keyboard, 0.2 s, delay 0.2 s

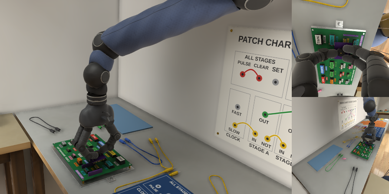R -138 450 801, 0 100 1, -81 0 -58, 12, tips 0 -19 158, 15 16 160, -15 16 160. Camera 507, 1 30 95, 100 -4 0

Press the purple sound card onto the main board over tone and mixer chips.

> a1 f2 s1 x12
